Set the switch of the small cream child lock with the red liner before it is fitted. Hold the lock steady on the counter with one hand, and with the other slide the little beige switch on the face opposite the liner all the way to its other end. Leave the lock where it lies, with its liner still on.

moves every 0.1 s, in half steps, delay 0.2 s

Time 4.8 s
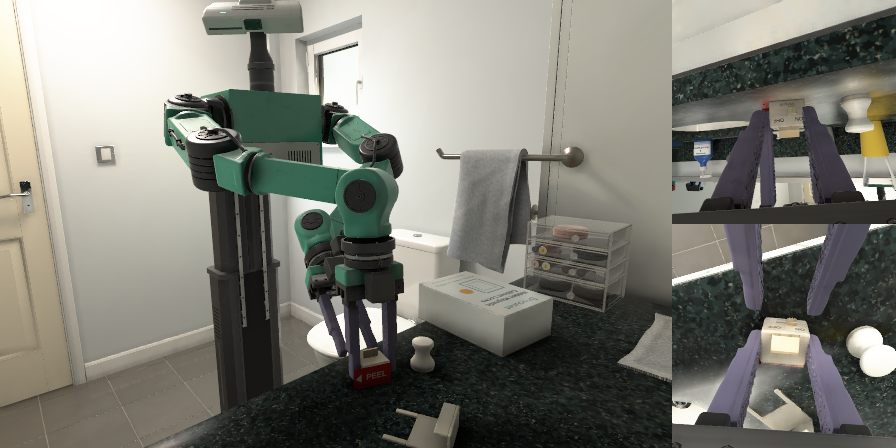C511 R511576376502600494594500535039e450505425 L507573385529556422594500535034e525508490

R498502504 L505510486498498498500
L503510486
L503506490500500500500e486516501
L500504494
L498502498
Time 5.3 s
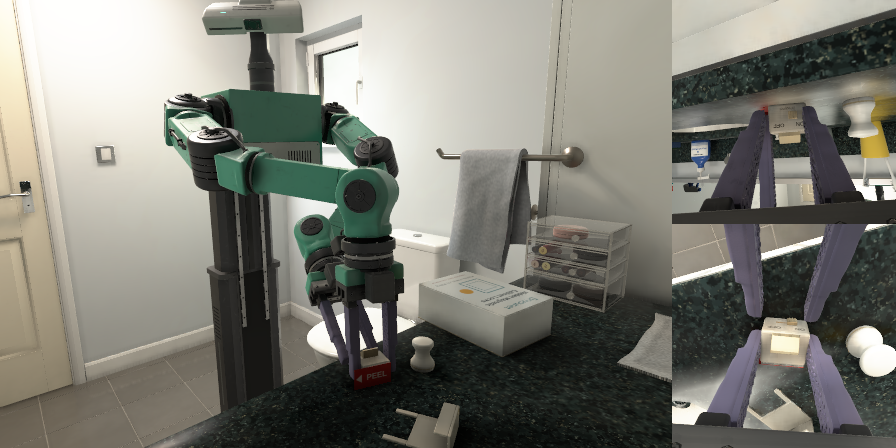C511 R512576376502600494594500535039e451505425 L508574383530555422593500536034e522510489

L492498497
L488498497
L486498497
L486498499
L488498499
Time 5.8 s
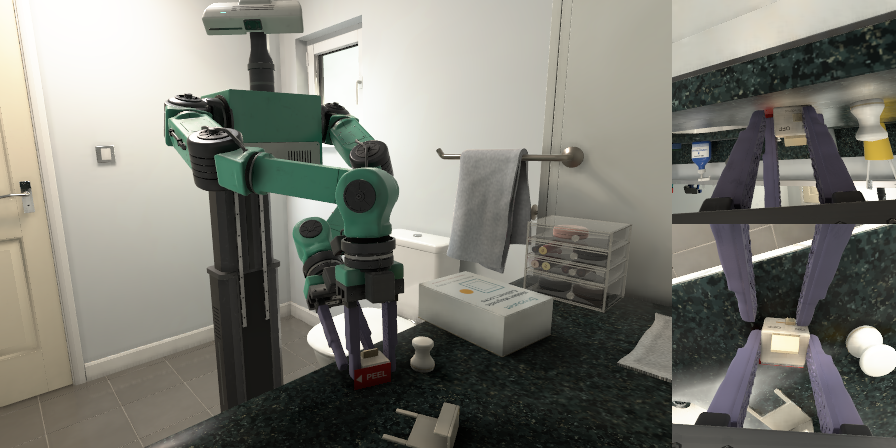C511 R512576376502600494593500535039e451505425 L507575381530556423593500536034e519512488

L492498499
R500502506
hold
hold
L500494506
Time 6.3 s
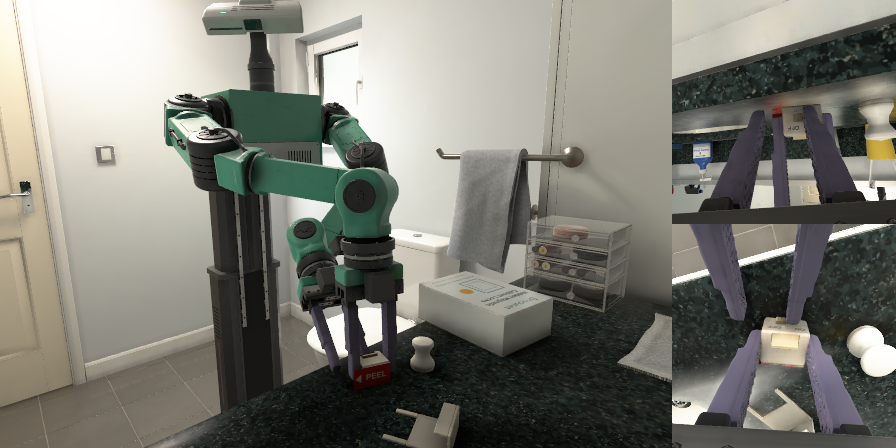C511 R511576376502600494593500536039e451505425 L505575381530556423593500536035e517513488

R500502506500500500525 L503492510
hold
hold
L504498504
R500496504 L502496506
R498482504 L497488518
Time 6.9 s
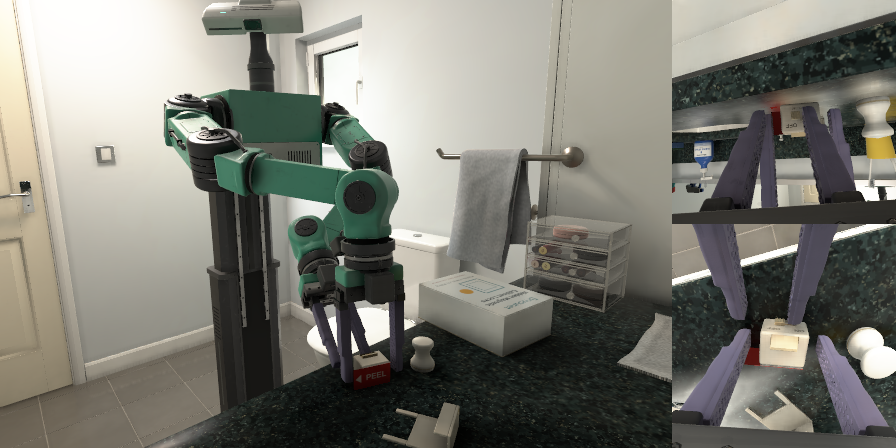C511 R511576377502600494593500536061e451505425 L505574382529556423593500535034e519512488

R498464506 L492478531
R497442508 L484462547
R497426508498500500516 L479448559500500500521e547468514
R497418508e485466485 L479442561
R495420508 L482442557500500500540
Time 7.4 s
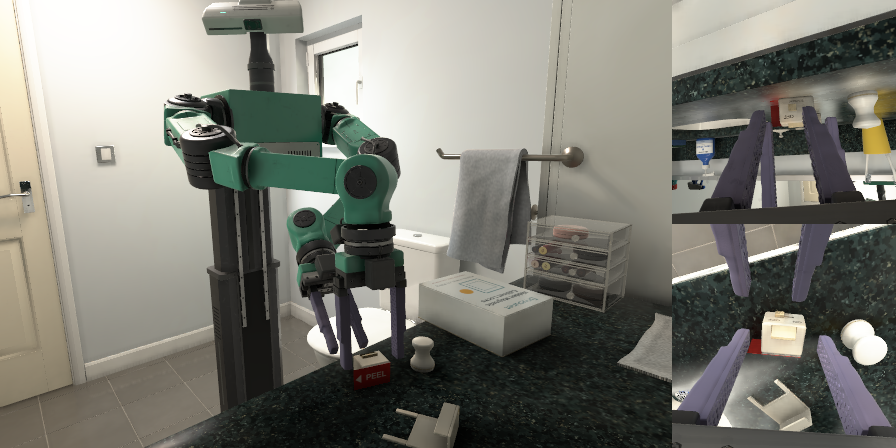C511 R512570377502600494593500536064e448503423 L504570387529556422594500535034e525510490

R498438506 L484448545500500500525
R500458504 L490460531
R500478504502500500500 L495478516
hold
L500498502
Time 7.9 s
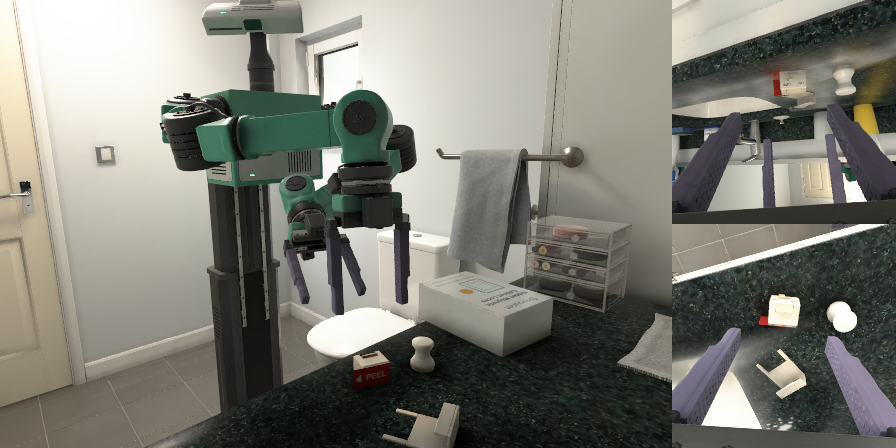C511 R511552378502600493593500536080e445496420 L499556400529556422594500535080e535503494

hold
hold
hold
hold
hold
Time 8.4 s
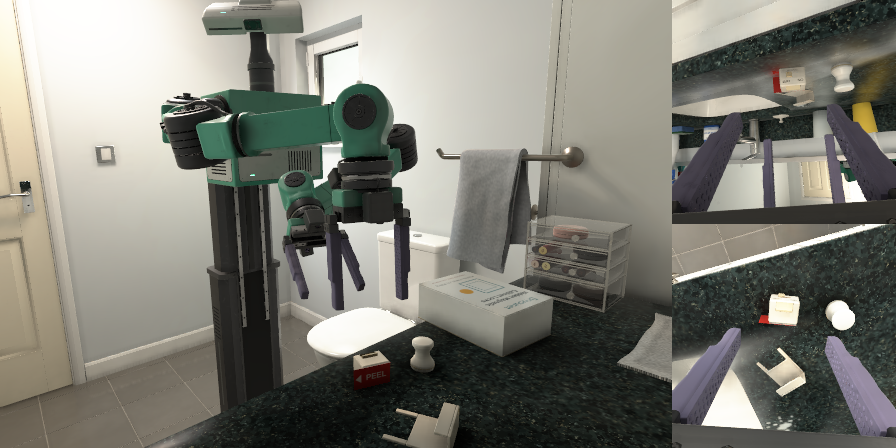C511 R511551377502600494593500535080e445496420 L499556400529556422594500535080e535503494

hold
hold
hold
hold
hold
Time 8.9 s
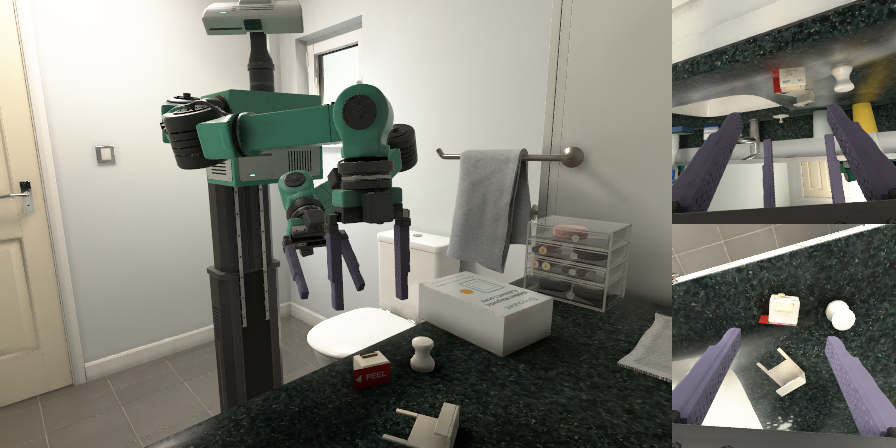C511 R511551377502600494594500535080e445496420 L499556400529556422594500535080e535503494

done
